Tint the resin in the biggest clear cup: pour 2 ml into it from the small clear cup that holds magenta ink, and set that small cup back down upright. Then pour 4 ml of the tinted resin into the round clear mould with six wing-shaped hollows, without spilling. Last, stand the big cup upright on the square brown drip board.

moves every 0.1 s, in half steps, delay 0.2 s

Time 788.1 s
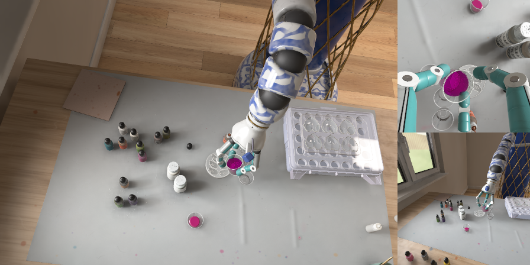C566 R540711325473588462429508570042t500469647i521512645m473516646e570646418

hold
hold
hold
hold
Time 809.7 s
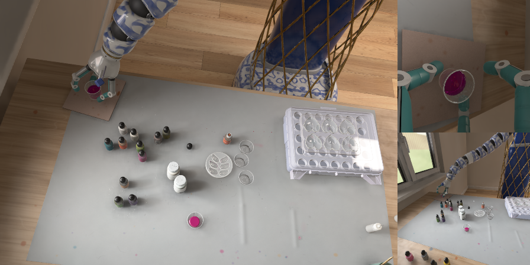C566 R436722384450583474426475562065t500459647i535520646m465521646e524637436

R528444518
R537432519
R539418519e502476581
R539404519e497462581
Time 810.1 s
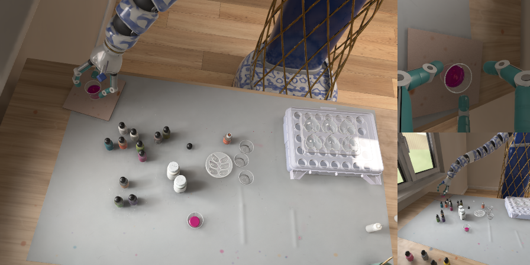C566 R439715387450582474426475563065t500459647i535520646m465521646e525636445

R536390515e490448576
R530388514
R523394509
R518414509
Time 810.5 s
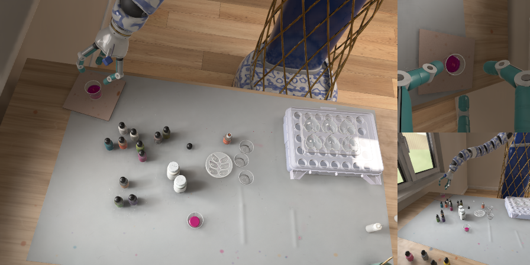C566 R444699389449582474426475563065t500459647i535520646m465521646e524630457

R512438505
R508464506
hold
hold
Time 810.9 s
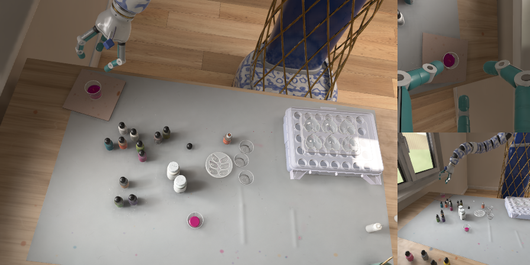C566 R447688390450582474426475562065t500459647i535520646m465521646e523624462

R501496502
hold
hold
hold
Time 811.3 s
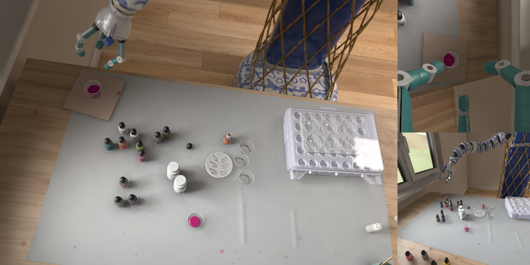C566 R447687390450583474426475562065t500459647i535520646m465521646e522624462

hold
hold
hold
hold
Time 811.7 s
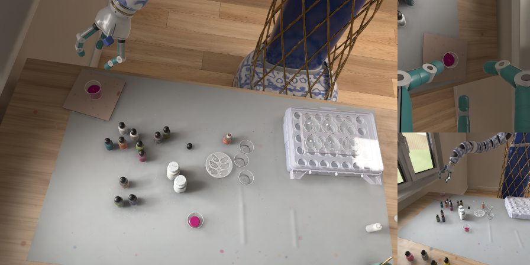C566 R447687390450583474426475562065t500459647i535520646m465521646e522624462

hold
hold
hold
hold
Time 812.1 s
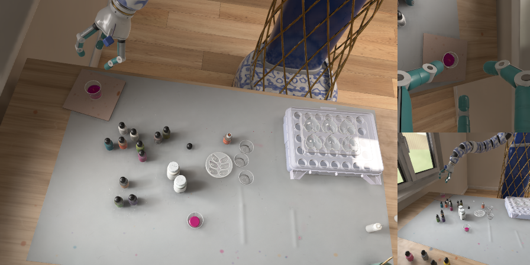C566 R447687390450583473426475562065t500459647i535520646m465521646e522624462

hold
hold
hold
hold
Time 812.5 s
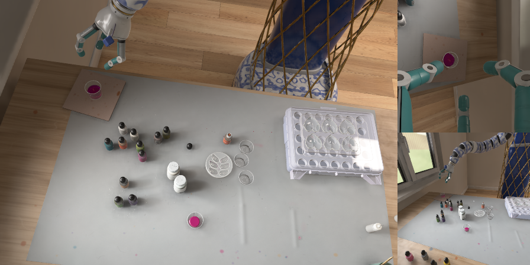C566 R447687390450583473426475562065t500459647i535520646m465521646e522624462

done
